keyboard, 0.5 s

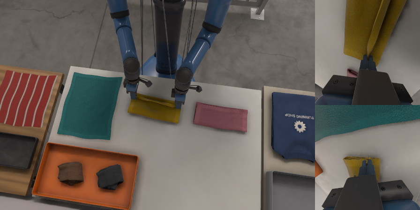R -145 1171 440, -5 94 -33, 14 34 93, 4. L 96 1170 384, -5 94 -34, 13 34 93, 4. Base. Camera 2039, -1 95 32, 100 1 0

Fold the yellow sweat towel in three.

R> z17 L> z16
